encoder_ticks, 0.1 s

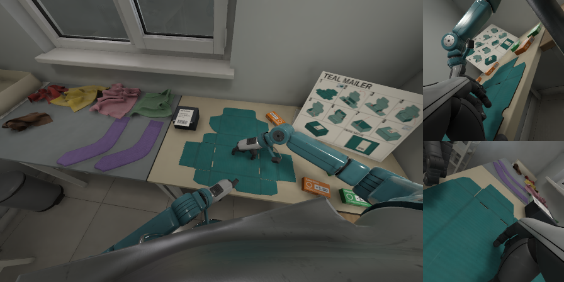R joints 17 47 -34 100 68 -53 -40, 407 -233 17, 0 0 -100, 49 87 0, 52, tips 15 1 124, 15 92 125, 6 44 74. L joints 11 16 -67 105 8 -35 6, 264 -116 18, 14 -33 -93, -41 84 -36, 33, tips 15 -14 109, 15 -80 111, 6 -44 74. Torso joints 352. Base. Head -13 56. Camera 123 -15 616, 55 -12 -83, -22 -98 0
2243,2584,1663,3182,2824,1449,1597,52,15,1,124,15,92,125,6,44,74,2177,2232,1289,3247,2135,1653,2117,33,15,-14,109,15,-80,111,6,-44,74,352,0,0,2048,1905,2681

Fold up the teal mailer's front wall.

2243,2582,1662,3177,2824,1452,1593,52,15,2,124,15,92,125,6,44,74,2175,2219,1294,3247,2126,1627,2121,33,15,-13,109,15,-81,111,6,-44,75,352,0,0,2048,1904,2681
